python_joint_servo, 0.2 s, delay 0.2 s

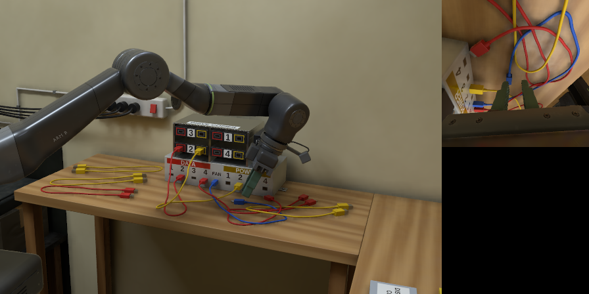R joints 49 71 25 13 105 -147, 483 -513 45, -6 42 -91, -99 -16 0, 22. Torso joints 360. Camera -706 -683 494, 94 19 -27, 20 -98 2
arm.servo_j([0.861, 1.237, 0.430, 0.234, 1.839, -2.569])
arm.gripper.move(0.022)
torso.move(0.360)

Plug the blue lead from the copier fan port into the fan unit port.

arm.servo_j([0.854, 1.223, 0.455, 0.237, 1.842, -2.573])
